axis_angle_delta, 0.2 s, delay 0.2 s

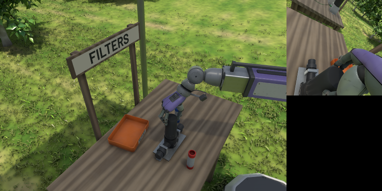R 645 221 1028, 0 -1 -100, 66 75 -1, 48, tips 15 17 122, 23 80 123, 5 80 123, -8 28 64, -17 31 57. Base. Camera 444 841 1688, 38 -69 -62, -89 -44 -5

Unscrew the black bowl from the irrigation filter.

position: 0.1 0.1 0.1; rotation: 0.02 0.00 1.00 45.2; gripper: 4.9; thumb: 0.0 0.0 0.0; index: 0.0 0.1 0.0; middle: 0.0 0.1 0.0; ring: 0.0 0.0 0.1; little: 0.1 0.0 0.1
base: 0.0 0.0 0.0
